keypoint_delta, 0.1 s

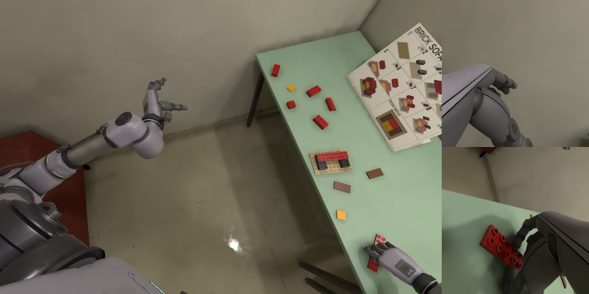R 565 832 -86, 18 92 34, -79 -7 61, 16, tips 15 24 108, 23 67 109, 5 43 74, -11 40 65, -27 38 59. L -163 585 419, 51 56 66, 65 25 -72, 96, tips 15 12 123, 26 -106 124, 5 -106 125, -16 -106 122, -40 -102 103. Base. Camera 832, 0 93 36, 100 0 0

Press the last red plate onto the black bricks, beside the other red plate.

R500500499496500503504500497t501504500i500497500m500500497r500500497l500500497 L500500500t500500500i500500500m500500500l500500500 B500500500
